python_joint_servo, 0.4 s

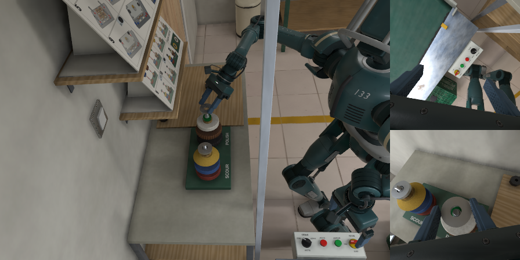R joints 95 64 -87 114 -115 62 45, 550 -249 1019, 68 14 -72, 21 -98 0, 53. L joints -15 108 25 120 110 -89 36, 349 361 1012, 0 0 -100, 0 -100 0, 110. Torso joints 345. Base. Camera 781 654 1906, -13 -66 -74, -94 31 -12
right.servo_j([1.654, 1.113, -1.512, 1.997, -2.002, 1.089, 0.788])
right.gripper.move(0.053)
left.servo_j([-0.255, 1.893, 0.430, 2.088, 1.919, -1.553, 0.625])
left.gripper.move(0.110)
torso.move(0.345)
base.move(0.000, 0.000, 0.000)

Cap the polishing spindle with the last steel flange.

right.servo_j([1.640, 1.105, -1.515, 1.997, -2.025, 1.077, 0.802])
right.gripper.move(0.043)
left.servo_j([-0.254, 1.892, 0.430, 2.089, 1.919, -1.553, 0.625])
